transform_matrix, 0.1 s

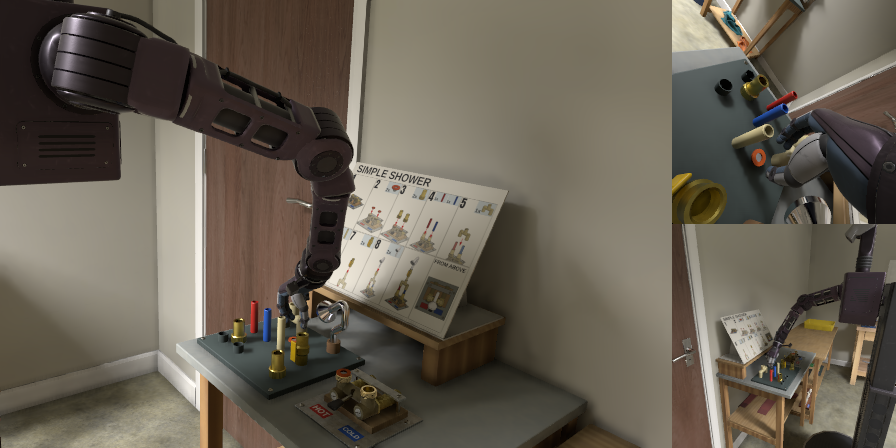R 491 33 53, 20 2 -98, -10 100 0, 32, tips 13 17 105, 20 61 105, 5 62 106, -8 34 56, -18 32 50. Base. Camera -124 -842 513, 61 76 -23, 79 -62 6
matrix: -0.974 -0.098 0.203 0.491 -0.096 0.995 0.018 0.033 -0.204 -0.002 -0.979 0.053; gripper: 0.032; thumb: 0.013 0.017 0.105; index: 0.020 0.061 0.105; middle: 0.005 0.062 0.106; ring: -0.008 0.034 0.056; little: -0.018 0.032 0.050
base: 0.000 0.000 0.000

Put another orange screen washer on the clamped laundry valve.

matrix: -0.974 -0.098 0.206 0.490 -0.097 0.995 0.016 0.034 -0.207 -0.004 -0.978 0.053; ring: -0.008 0.034 0.055
